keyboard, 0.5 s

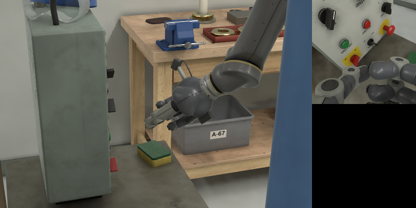R -5 583 1169, -73 63 26, 51 24 83, 0, tips 0 0 176, 30 14 133, 0 15 132, -30 14 133. Camera 782, 0 41 91, 100 0 0

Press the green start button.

> a24 f21 w8 i5 q19 j5
